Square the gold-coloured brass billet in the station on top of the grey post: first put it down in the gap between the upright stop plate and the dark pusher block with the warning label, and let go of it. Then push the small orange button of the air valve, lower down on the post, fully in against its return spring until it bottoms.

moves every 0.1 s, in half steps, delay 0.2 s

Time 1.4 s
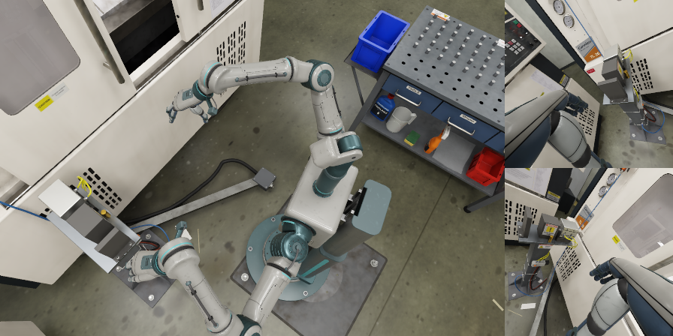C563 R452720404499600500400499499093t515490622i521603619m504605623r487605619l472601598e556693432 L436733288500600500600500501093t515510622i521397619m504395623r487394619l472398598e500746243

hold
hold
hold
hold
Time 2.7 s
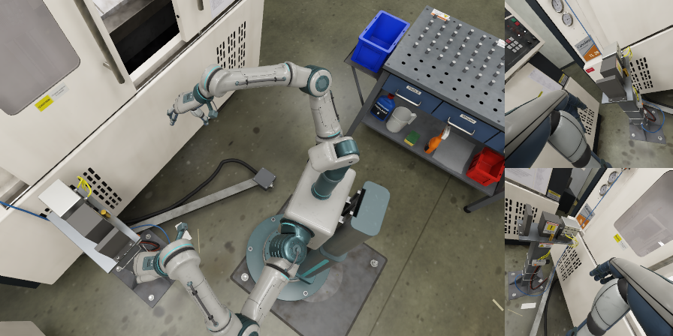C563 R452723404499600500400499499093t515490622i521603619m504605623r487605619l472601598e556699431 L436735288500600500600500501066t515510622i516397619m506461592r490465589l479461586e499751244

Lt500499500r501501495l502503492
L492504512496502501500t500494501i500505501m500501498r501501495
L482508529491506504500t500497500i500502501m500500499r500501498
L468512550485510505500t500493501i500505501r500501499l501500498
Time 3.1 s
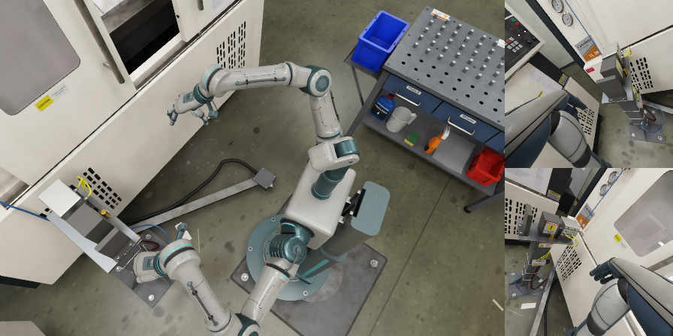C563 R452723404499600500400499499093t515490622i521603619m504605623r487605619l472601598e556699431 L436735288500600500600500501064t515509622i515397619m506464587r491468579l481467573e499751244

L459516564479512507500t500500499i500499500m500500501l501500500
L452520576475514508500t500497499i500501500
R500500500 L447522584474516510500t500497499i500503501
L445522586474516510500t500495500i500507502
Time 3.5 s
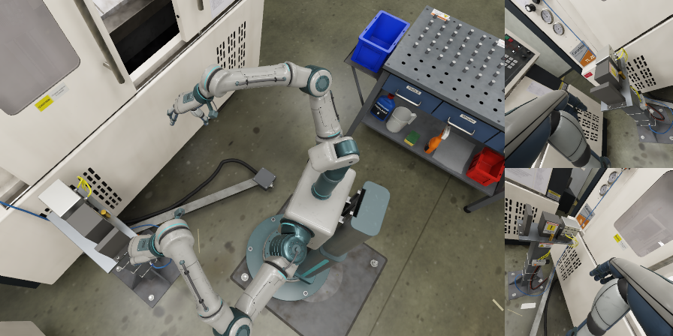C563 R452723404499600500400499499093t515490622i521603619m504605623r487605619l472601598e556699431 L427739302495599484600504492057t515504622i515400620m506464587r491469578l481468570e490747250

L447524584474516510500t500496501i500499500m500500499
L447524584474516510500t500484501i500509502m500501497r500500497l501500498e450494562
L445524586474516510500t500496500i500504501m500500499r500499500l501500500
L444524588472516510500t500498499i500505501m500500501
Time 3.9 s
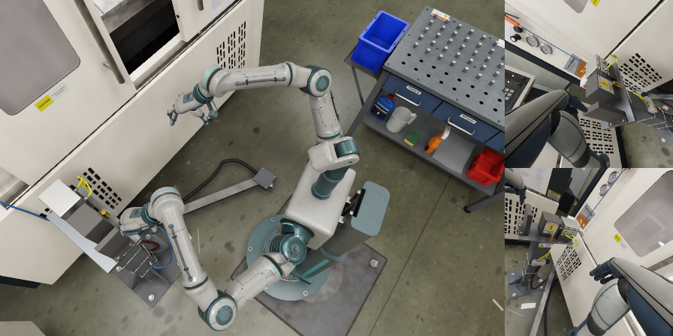C563 R452723404499600500400499499093t515490622i521603619m504605623r487605619l472601598e556699431 L416743317487594468598507480050t515499622i515404621m506464587r491469578l481468570e482744260

L445524584472516510500t500501499i500505500r500500501
L445526584472518510500i500504501
L445528582472518512500t500495500i500506501
L447532575474518512500i500513501m500500499
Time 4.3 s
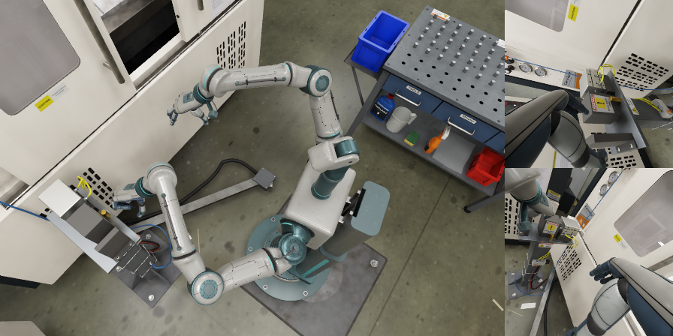C563 R452723404499600500400499499093t515490622i521603619m504605623r487605619l472601598e556698431 L402748338474582449593507465039t515493622i516413622m506464587r492469578l482468570e470742280

L446538570472518510500t501488500i501521500m500501496r500501496l501500497
L449550556472518510500t500496500i500503500m500499500r499500500l500499501
L452558542474518512500t499495500i499498500m500499501r500500501
L459566517477516509500t499502500i499500500m500500501r500500499l500500501
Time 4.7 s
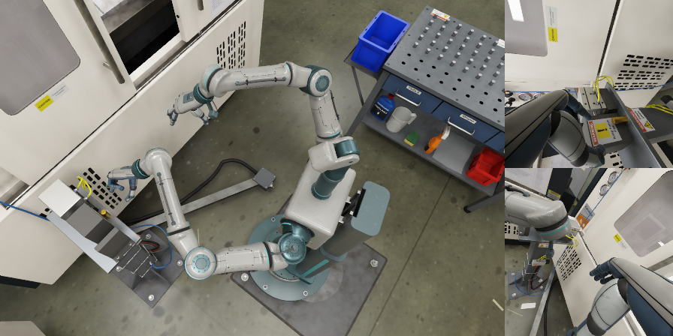C563 R452723404499600500400499499093t515490622i521603619m504605623r487605619l472601598e556699431 L391755351463569438588505453024t516485622i516428623m506464585r492469576l482468569e467744292

L470568492481512508500t500504500i500498500m500500501r500500501l501500501
L479562478485510507500t500499500i500498500r499500500
L485552479489508505500t500497500r500500501
L490540484491506504500
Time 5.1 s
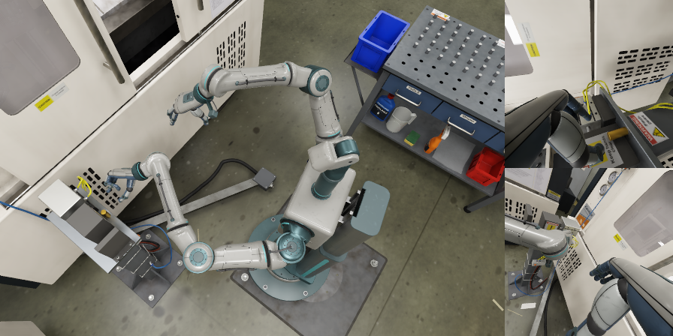C563 R452723404499600500400499499093t515490622i521603619m504605623r487605619l472601598e556699431 L383769354452556432583502444027t515486622i515425623m506464586r491469578l482468570e465751296

L493530489492504502500
L494516493r500500499
hold
hold
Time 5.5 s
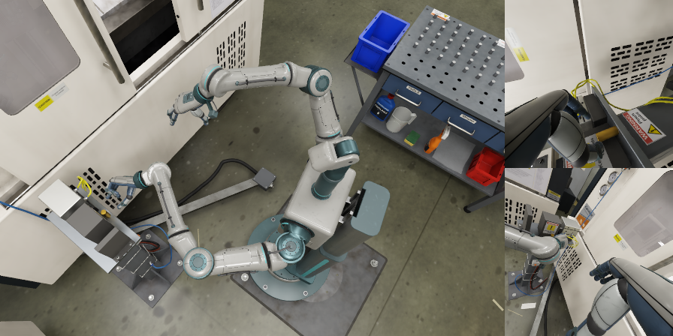C563 R452723404499600500400499499093t515490622i521603619m504605623r487605619l472601598e556699431 L380777350449550430580500440025t515483622i515422623m506464587r491469579l482468571e465755293

hold
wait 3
L491508486495500505500t500498500i500495500
L479514472492500508500t500496500i500504500
L472520465490500508500t500497500i500498500m500500499
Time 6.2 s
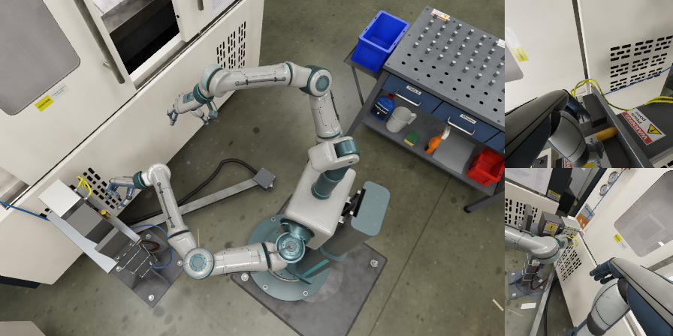C563 R452723404499600500400499499093t515490622i521603619m504605623r487605619l472601598e556699431 L380777350448550430580500440025t515483622i515422623m506464587r491469578l482468571e465755293

L470518466488500509500t500493499i500504500m500501496r500501496l501500497
L475516471489500507500t500497500i500503500m499500500r500500499l500499500
L483512479493500506500i500505500m500500501l500500501
L491506488t500498500i500502500
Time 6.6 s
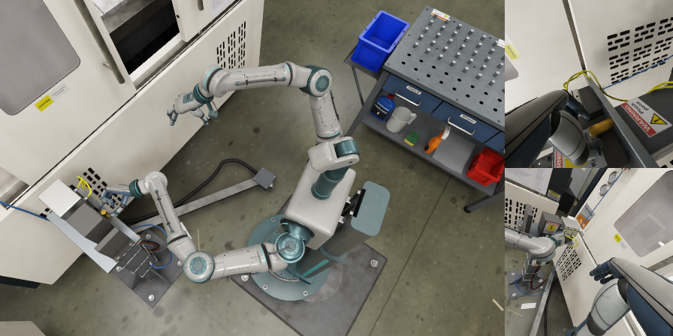C563 R452723404499600500400499499093t515490622i521603619m504605623r487605619l472601598e556699431 L374781342445540426580500441017t515476622i515424623m506464585r492469577l482468569e466758290

Lt500501500i500503500
Lt500501500
Lt500497500i500510499
Li500510499
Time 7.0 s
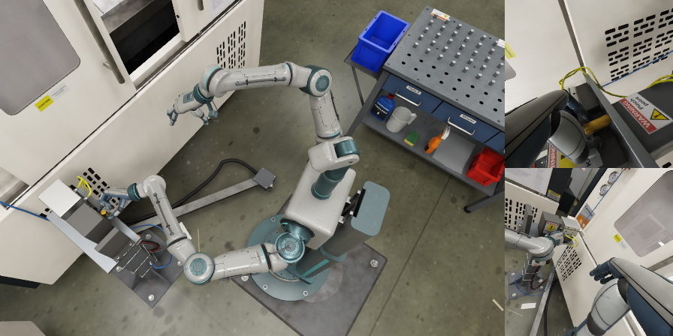C563 R452723404499600500400499499093t515490622i521603619m504605623r487605619l472601598e556699431 L372781340445538426580500441016t515476622i515427623m506464586r492469578l481468571e466758289

Lt500496500
Lt500496500
Lt500496500i501504499
Lt500496500i501505499
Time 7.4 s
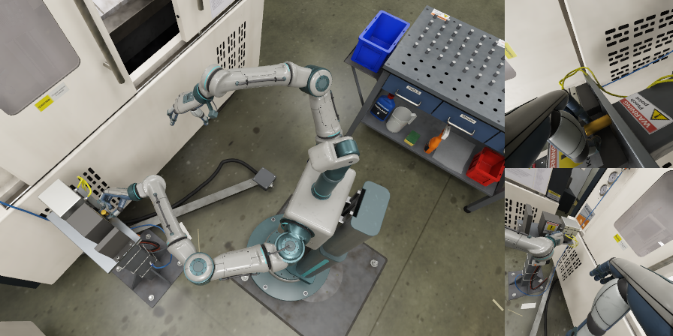C563 R452723404499600500400499499093t515490622i521603619m504605623r487605619l472601598e556699431 L372781340445538426580500441007t515473622i516437622m506464586r492469578l481468571e466758289

Lt500496500i501503499
Lt500498500i499493501
Lt500495498i499498500m500500499l501500499
Lt501491497i501505499m500502496r500501496l502500497
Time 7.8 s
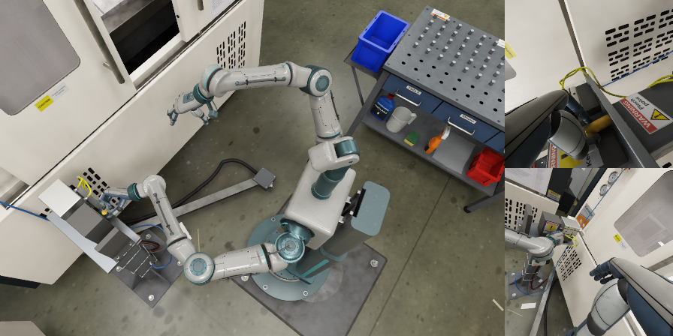C563 R452723404499600500400499499093t515490622i521603619m504605623r487605619l472601598e556699431 L372781340445538426580500441003t515469622i516439622m506464587r492469578l481468571e466758289

Lt501490496i501509498l502501496
Lm500502496r500501496l502501496
Li501508498m500502496r500501496l502501496
Lm500502496r500501496l501501496
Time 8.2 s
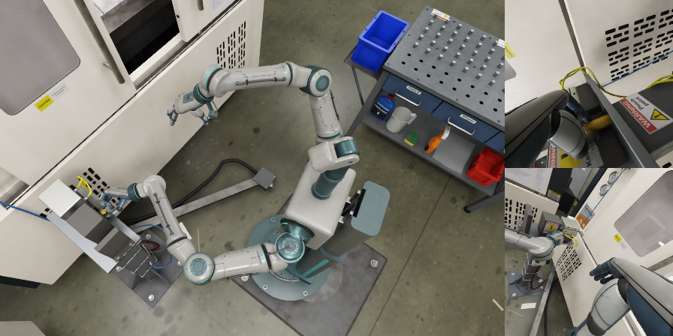C563 R452723404499600500400499499093t515490622i521603619m504605623r487605619l472601598e556699431 L372781340445538426580500441000t516466621i516437622m506465583r492469575l483469567e466758289

Li501509498m500501496r500501496l501501496
L502498500t500491497m500501496r500501496l501500496
L513490495t501491497m500501496r500501496
L528480488m500501496r500501496l501500498
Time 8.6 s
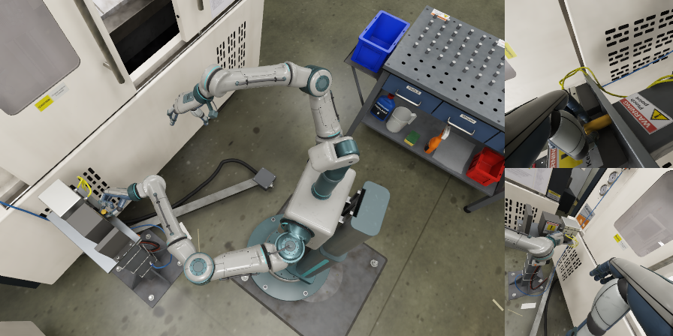C563 R452723404499600500400499499093t515490622i521603619m504605623r487605619l472601598e556699431 L373781340445538426580500441000t516466620i516437622m507467578r492471570l483470561e466758289

L546482475t501490497i502510498m500501496r500501496l500500498
L557490463t501489496i502511497m500500496r500500496
L554498459l500499499
L547504461m500500497r500500497l500499499
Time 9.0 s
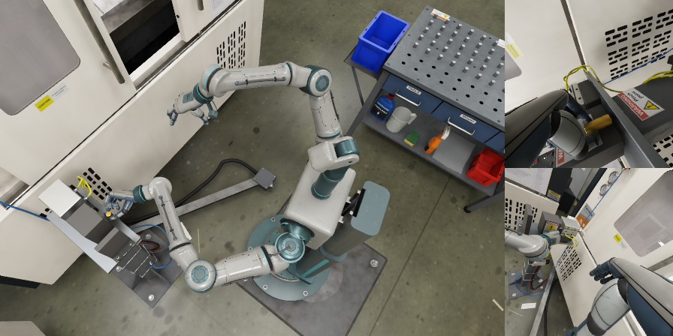C563 R452723404499600500400499499093t515490622i521603619m504605623r487605619l472601598e556699431 L381778335444538426580501440000t516466621i516437622m507468573r492472566l483470558e468756280

L530510469
L517512476
L507516486
L503516495
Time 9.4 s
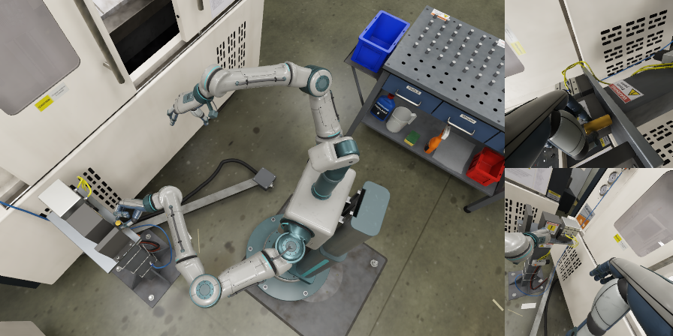C563 R452723404499600500400499499093t515490622i521603619m504605623r487605619l472601598e556699431 L388779329444538426580501440000t516465621i516438622m507468570r492472564l483469557e472756273

L500510500
hold
L500504500
hold
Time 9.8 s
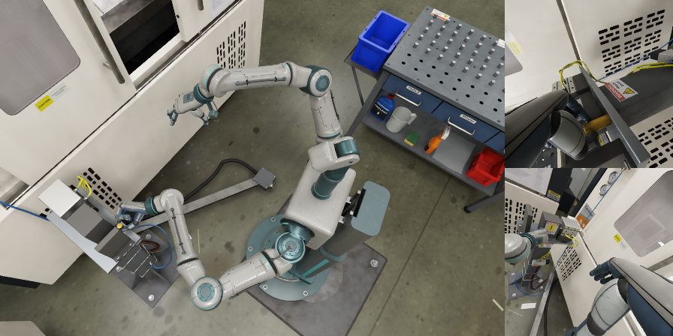C563 R452723404499600500400499499093t515490622i521603619m504605623r487605619l472601598e556699431 L389781328445538426580501441000t515465621i516437622m507468570r492472564l483469557e473757271

L500500500
hold
hold
hold
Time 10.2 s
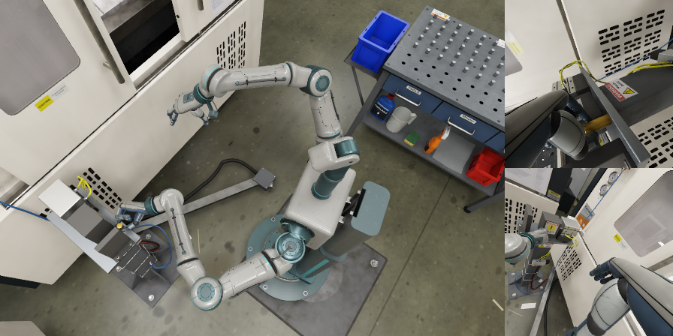C563 R452723404499600500400499499093t515490622i521603619m504605623r487605619l472601598e556699431 L389781328445538426580500441000t515465621i516437622m507468570r492472564l483469557e473757271

L500500500
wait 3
Lt502490497i501511498m500499499
Lt501495499i501505499
Lt500501500i500500499m500500501r500501500
Lt500501500i500498500m500501501r500500501
Lr500499500
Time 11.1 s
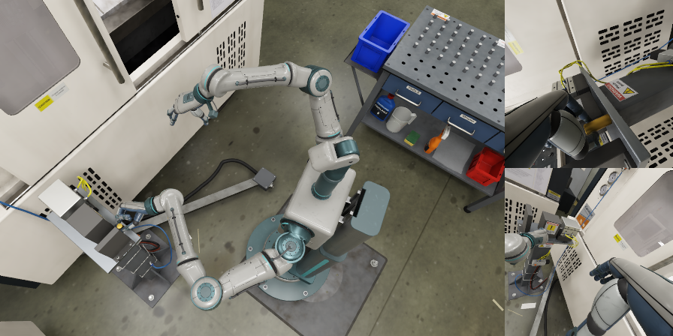C563 R452723404499600500400499499093t515490622i521603619m504605623r487605619l472601598e556699431 L389781328445538426580500441000t516466621i516437622m507467570r492472564l483469557e473757271

Lr500499500
Lr500500499
L504500507
L512502516
L517502523t500500499
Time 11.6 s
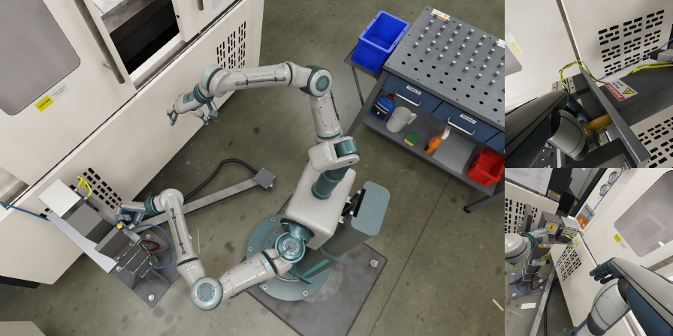C563 R452723404499600500400499499093t515490622i521603619m504605623r487605619l472601598e556699431 L389781328445538426580500441001t516467621i516435622m507468571r492471565l483469557e473757271

L520500526
L518498525
L515498519
L509498512t500504501m500500504r500500503l500500505
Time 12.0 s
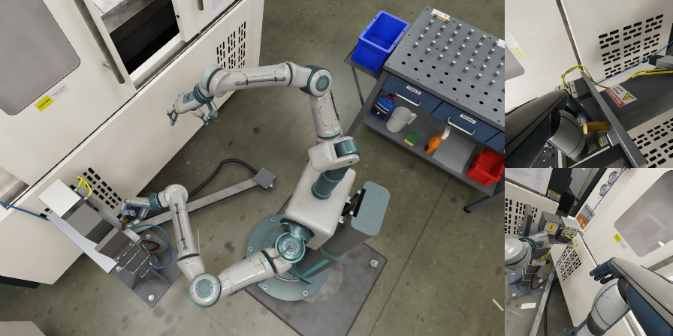C563 R452723404499600500400499499093t515490622i521603619m504605623r487605619l472601598e556699431 L393782333445538426580500440001t516468620i516435622m507468571r493472565l483469557e471756273

Lt500506501i500499500m500498510r499498509
Li499497500m500498509l500499510
Lt499503501r499499504l500499506
Li499497501m500499503r500500504l500499507
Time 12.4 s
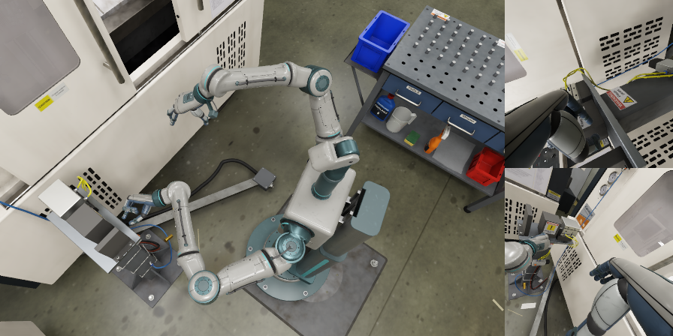C563 R452723404499600500400499499093t515490622i521603619m504605623r487605619l472601598e556699431 L394781335445538426580500441006t516472621i516434622m507467579r492470572l483469563e471756275

Lt500501501i500498501m500499503r500499503
Lt508497501i500494501m499499504
Lt532482497i499470497m498486524r499498508l499498504
Lt548463484i505446485m496443541r495469536l494487522
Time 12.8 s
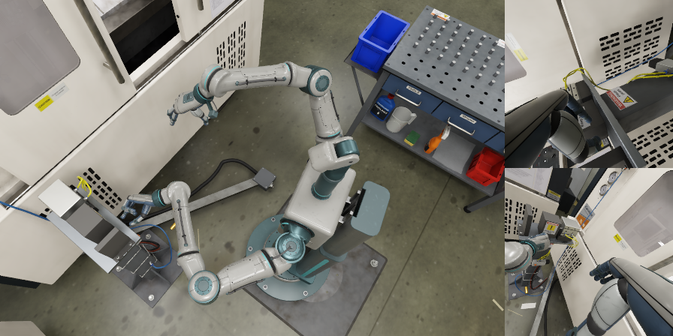C563 R452723404499600500400499499093t515490622i521603619m504605623r487605619l472601598e556699431 L394781335445538426580500441010t515474622i515431623m507466582r492469577l482468568e471756275

Lt542447467i511438470m497405524r491422536l485458533
Lt515442457i508460474m498402490r492398507l477428517
Lt489454465i507483485m501438475r496421482l482429494
Lt490477481i503497497m502475481l491458485
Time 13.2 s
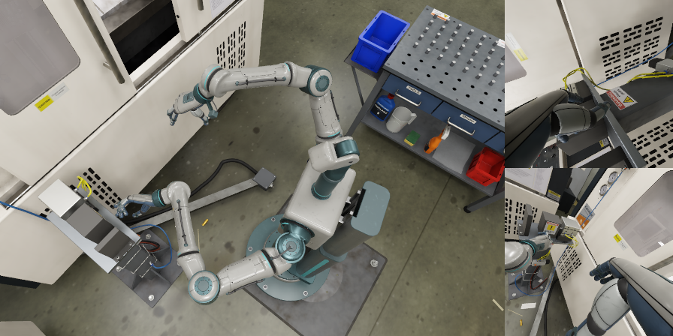C563 R452723404499600500400499499093t515490622i521603619m504605623r487605619l472601598e556699431 L394781335445538426580500441034t569431601i522371604m503393623r485419618l470444599e471756275

Lt493494496i501505505m501496496l499487491
Lt497509507i494526520m500518514r500508507l501498498
Lt491523513i491556527m499572522r502549523l504516510
Lt482536511i494573518m501599497r506591506l512557510
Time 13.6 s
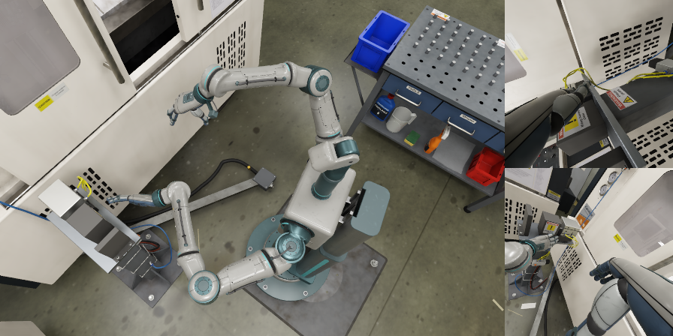C563 R452723404499600500400499499093t515490622i521603619m504605623r487605619l472601598e556699431 L394781335445538426580500441021t558400577i524370603m504357603r483363597l459387588e471756275

Lt471544499i498557505m503583476r507589478l518574490
Lt475535494i500530498r506558462l516559474
Li500510498m501512486l512527473
Lt491510499i500504499m501506492l506506490
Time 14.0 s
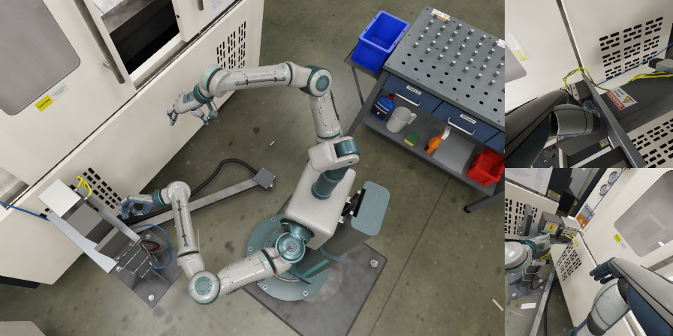C563 R452723404499600500400499499093t515490622i521603619m504605623r487605619l472601598e556699431 L394781335445538426580500441000t534439585i517440622m505455601r489457599l471453593e471756275

Lt496502498i500501500m500504493r501502495l503502494
Lt498502498i501505498r500501497
Lm500501498l501501497
Lt499501499i500504499m500501498
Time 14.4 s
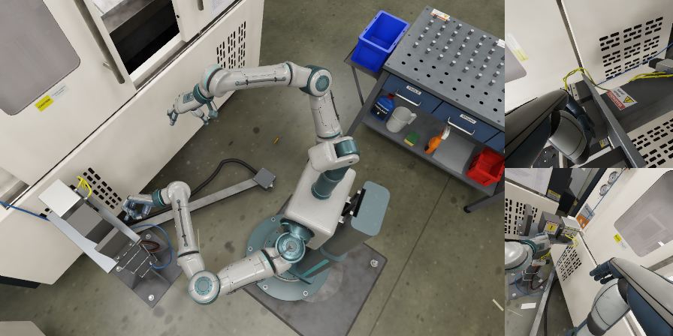C563 R452723404499600500400499499093t515490622i521603619m504605623r487605619l472601598e556699431 L394781335445538426580500441000t522454581i517446620m506463589r491469579l481468572e471756275

hold
hold
hold
R507500505503496495500
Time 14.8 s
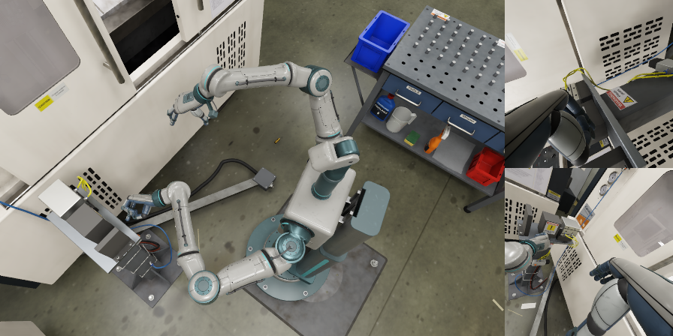C563 R452723404499600500400499499093t515490622i521603619m504605623r487605619l472601598e556699431 L394781335445538426580500441000t521455580i518450619m506463589r491469578l480468571e471756275

R514502509506492490500
R521504514511488485500
R529504518515484482500
R535506521518480478500
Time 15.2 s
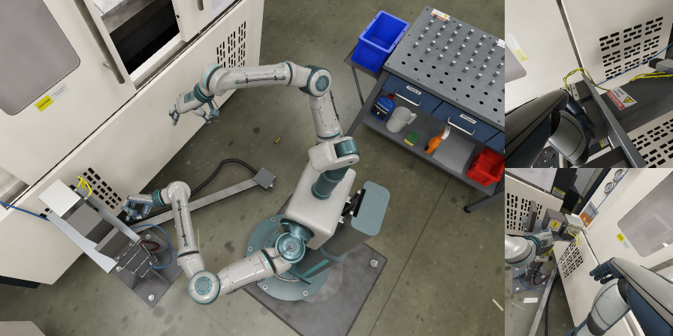C563 R455723406506600505400506494093t515490622i521603619m504605623r487605619l472602598e555699431 L394781335445538426580500441000t521455580i518450619m506463589r491469578l480468571e471756275

R538506522517480476500
R538506522517480476500
R538508522519480475500
R538508522519480475500
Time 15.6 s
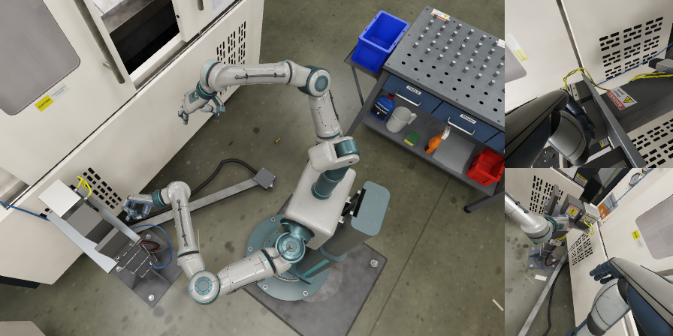C563 R462724410518597517404521483093t515490622i521603619m504605623r487605619l472602598e555699431 L394781335445538426580500441000t521455580i518450619m506463589r491469578l480468571e471756275

R538506522519480475500
R538506522519480475500
R538508522517480476500
R535508521516482478500e501502504
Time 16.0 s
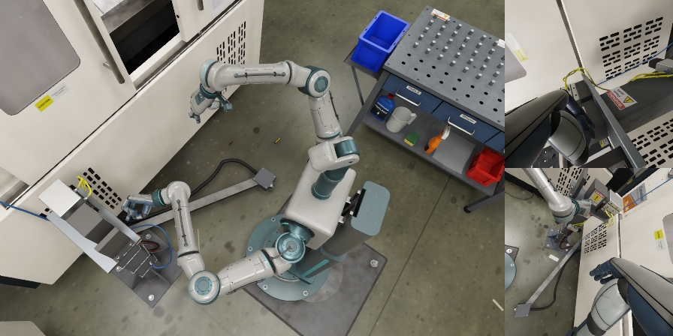C563 R471725416531588535413541473093t515490622i521603619m504605623r487605619l472602598e555699431 L394781335445538426580500441000t521455580i518450619m506463589r491469578l480468571e471756275

R531506518514484480500
R526506515513486483500
R521504512511490487500
R516504509508492490500
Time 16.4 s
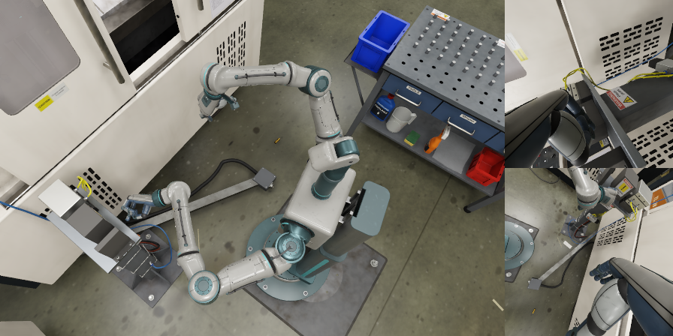C563 R479727421539578549425557468093t515490622i521603619m504605623r487605619l472602598e555699431 L394781335445538426580500441000t521455580i518450619m506463589r491469578l480468571e471756275

R512504506505494493500
R505502505503498495500
hold
hold
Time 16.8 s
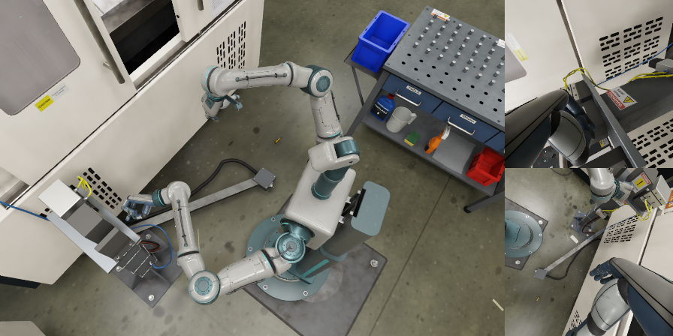C563 R482727423541572556431564468093t515490622i521603619m504605623r487605619l472602598e556698431 L394781335445538426580500441000t521455580i518450619m506463589r491469578l480468571e471756275

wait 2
Ri499500500m500494501r500499500
Ri497500500m500474499r500482503l500494503
Ri495500500m501447484r501452496l501474507
Rm502442468r502438475l507445495
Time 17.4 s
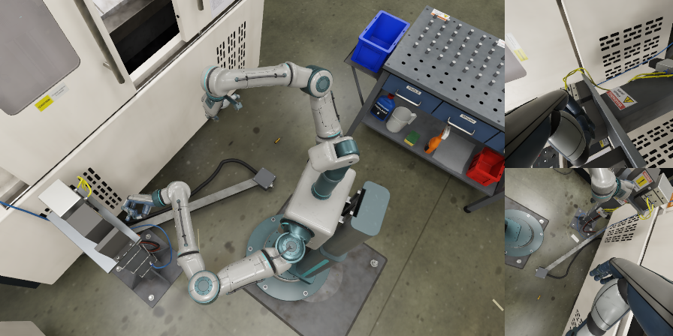C563 R482727423541572556431565468093t515490622i521603619m504604623r487605619l472602598e556698430 L394781335445538426580500441000t521455580i518450619m506463589r491469578l480468571e471756275

Ri497500500m502460467r503448462l509441475
Rm501483478r503472463l508460467
Rm501495490r501491483l503485477
Rr501498495l503496490
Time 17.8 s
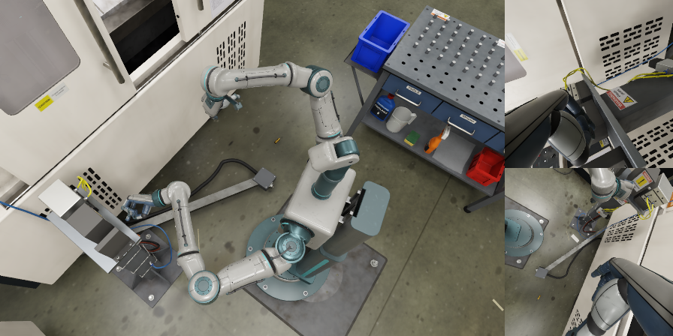C563 R482727423541572556431565468066t515490622i516603619m506539593r490536593l479541589e556698430 L394781335445538426580500441000t521455580i518450619m506463589r491469578l480468571e471756275

R502502502t500502500i500499500r500499496l502499496 L502500500
R509512512498502502500t500501500 L508498498
R516524527499506504500t500501500 L516496497
R527536545499510506500t500506501i500495502m500499499r500500497l501500498 L520494496
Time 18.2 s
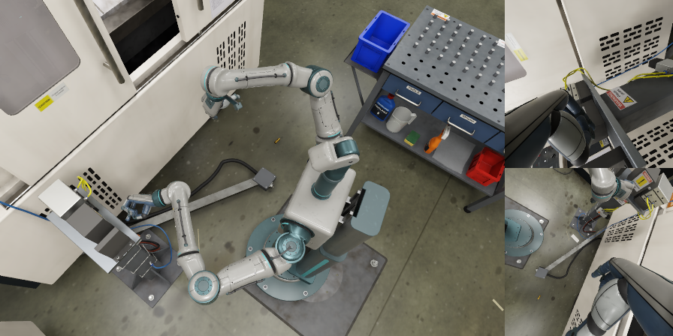C563 R482728423541572556431565468064t515490622i515603619m506537587r491532582l482533573e556698431 L395781335445538426580500441000t521455580i518450619m506463589r491469578l480468571e471756275

R534548558498514511500t500502500i500498501m499500500r500500499l501500500e548522559 L520494496
R539556565498516511500t500507501i500495502m500500499r500500498l500500499e556532567 L525492492
R540562571498518511500t500501499i500499500m500500501r500500499l500500501e560538565 L530488489
R540562571499518513500t500505500i500495501m500500499l501500500e561544560 L534486486
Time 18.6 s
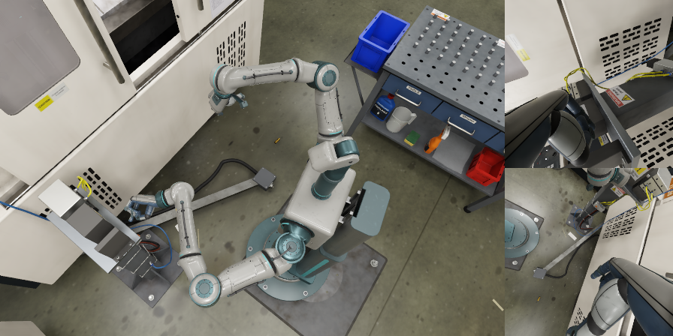C563 R488737434541575551424559474058t515495622i516600620m506536586r491531578l482532570e567703444 L399780334445538426580500440000t521455580i518450619m506463589r491469578l480468571e472755272

R543564572499518513500t500500499i500499500m500500501l500500501e564550557 L535488484
R545562572498516511500e563554552 L534486480
R542562570498516511500t500501500i500501500l500500501e560564548 L531484475
R542564570498518511500t500507501i500498501m500500499l501500500e556580549 L532484470
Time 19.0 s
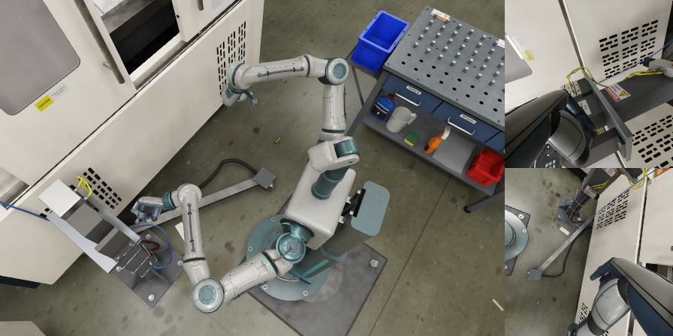C563 R496749448541579545417553483052t515498622i516595621m506536586r491531578l482532570e578710454 L405778331445538426580501440000t521455580i518450619m506463589r491469578l480468571e474754268

R542562570500518510500t500502500i500501500m500500499l501500501e555586543 L532484470
R543562572500518510500t500501500i500501500m500501500e556586532 L529484467
R543562572501516512500t500507500i500493501m500499499r500499498l501500499e557592524 L525484466
R542562570499516513500t500501500i500496501m500500501r500500499l500501500e553596517 L522482462
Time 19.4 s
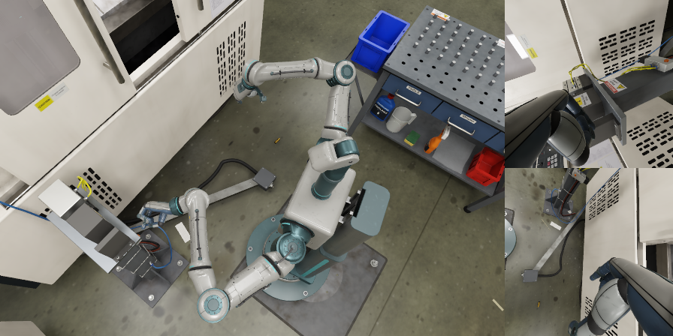C563 R507765465539584538411544495050t515501622i516596621m506536586r491531578l482532570e594732466 L414774324444538426580501440000t521455580i518450619m506463589r491469578l480468571e480753260

R543564572498518511500t500506500i500494501m500499499 L522482460
R543564572500518510500t500499500i499500500m500500501r500500501 L520486461
R542562570500516510500t500505500i500496501m500500499r500500499l501500500 L518486459
R542564570500518510500t500514499i500487501m500499496r500499496l501499497 L515486456
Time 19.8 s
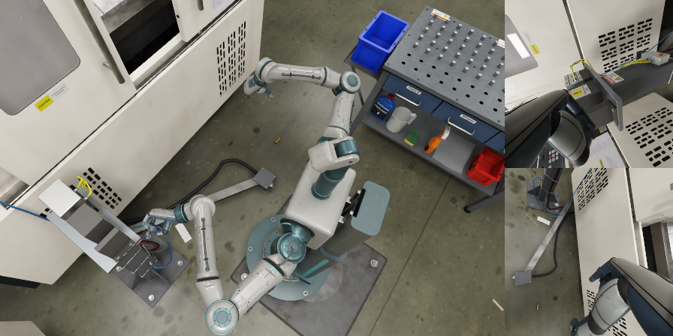C563 R516779481536588532407536506043t515505622i516591622m506536586r491532578l482532570e605752467 L419770316445538426580501440000t521455580i518450619m506463589r491469578l480468571e487754252

R542562570500518510500t500499500i500499500m500500501r500500499l501500501 L513486456
R543564572499518513500t500505500i500494501m500500499r500499499l501500500 L510488455
R542562570499516513500t500495500i500504500m500501503r500500502l500501502 L508488455498500500500
R543562572500516510500l500500502 L506488456
